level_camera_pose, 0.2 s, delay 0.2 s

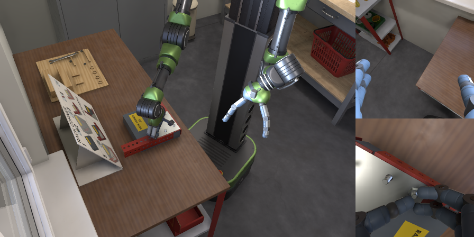R -45 1164 955, -1 100 -1, -41 -1 -91, 0, tips 0 -9 128, 12 12 131, -12 5 128. L 271 862 752, -27 77 -59, -85 11 52, 126, tips 0 75 145, 12 -74 147, -12 -74 147. Base. Camera 1229, 3 74 67, 100 -4 0
R489791489499600499459499409000t500500500i500500500m500500500 L568715438473577441415511552126t500500500i500500500m500500500 B500500500

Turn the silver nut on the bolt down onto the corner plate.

R489791490500600500414500449003t500498500i500502500m500502501
